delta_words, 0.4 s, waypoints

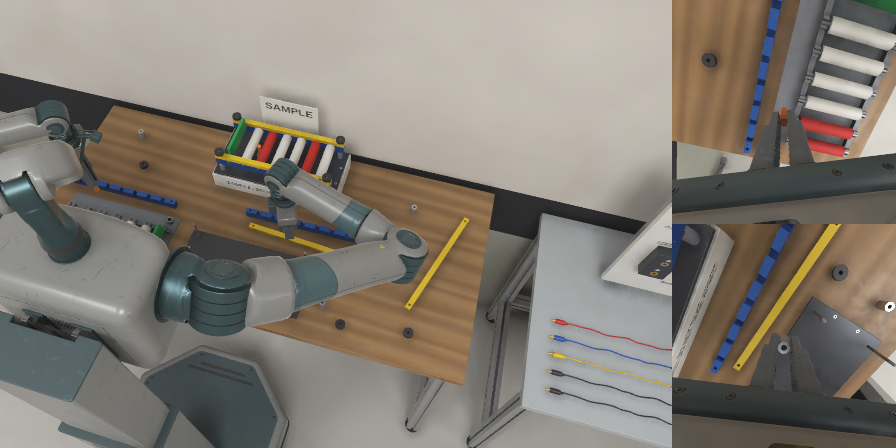R -113 1325 777, 0 100 0, 12 0 -99, 17. L -684 1300 929, 0 100 0, 12 0 -99, 11. Base. Camera 2235, 1 86 52, 100 -1 0

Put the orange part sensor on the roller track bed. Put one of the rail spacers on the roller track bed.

R left 161 up 27 away 21 tipaway 0 close 17 L right 0 tipaway 0 close 10 B500500500
